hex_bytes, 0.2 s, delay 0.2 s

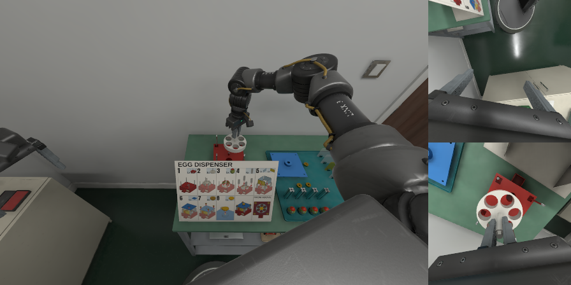R 110 550 572, 1 100 0, -76 1 -65, 13. L -402 315 166, 0 100 0, -39 0 -92, 110. Base. Camera 775, 0 73 69, 100 0 0

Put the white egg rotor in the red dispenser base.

7ED8198B7800800800FF4800800800800800800000800800800
